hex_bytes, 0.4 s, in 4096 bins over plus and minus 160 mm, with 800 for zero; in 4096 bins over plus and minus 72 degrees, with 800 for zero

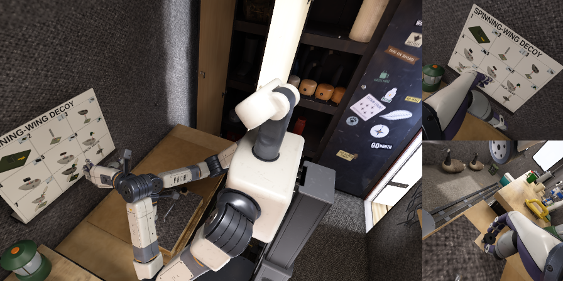R -188 962 511, 0 100 0, -16 0 -99, 24, tips 16 26 124, 24 65 125, 6 64 125, -10 43 56, -22 42 51. L -330 620 588, -25 36 90, 96 3 26, 96, tips 15 12 123, 21 -106 124, 4 -106 125, -13 -107 122, -28 -104 102. Base. Camera 1841, 4 65 76, 100 -7 0

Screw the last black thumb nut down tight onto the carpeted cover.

7DC80C836800800800E8D7E97FE801800800800800800800800800800800800800800800800800800800000800800800800800800800800800800800800800800800800800800
